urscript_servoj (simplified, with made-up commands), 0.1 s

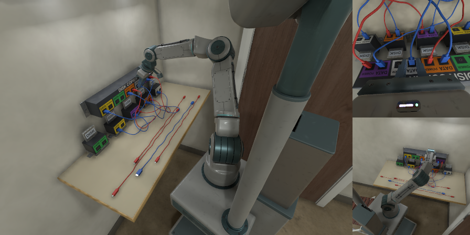R joints 59 42 69 89 -40 47 0, 679 -116 208, 49 12 -86, -25 97 -1, 25. Torso joints 472. Base. Camera -93 442 676, 52 -58 -62, -77 -64 -4
servoj([1.0251, 0.7246, 1.2067, 1.5453, -0.6951, 0.8212, 0.0021])
rq_move(197)
set_torso([0.472])
set_base([0.000, 0.000, 0.0000])

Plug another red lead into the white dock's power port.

servoj([1.1138, 0.6207, 1.2143, 1.6543, -0.6564, 0.7685, 0.0921])
set_base([0.000, 0.000, -0.0002])
